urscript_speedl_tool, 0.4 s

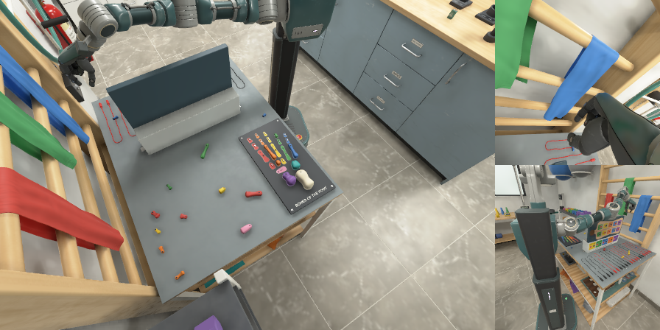R -536 537 606, -15 98 -12, -99 -16 -4, 12, tips 15 27 124, 15 66 126, 7 43 74, -10 40 66, -22 39 59. Base. Camera 1692, -2 88 48, 100 2 0

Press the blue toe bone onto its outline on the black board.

speedl(in_tool([-0.144, 0.153, 0.186, -0.13, 0.26, 0.79]), a=5)
rq_move(222)
set_thumb([0.000, 0.000, 0.000])
set_index([0.000, 0.000, 0.000])
set_middle([0.000, 0.000, 0.000])
set_ring([0.000, 0.000, 0.000])
set_little([0.000, 0.000, 0.000])
set_base([0.000, 0.000, 0.000])
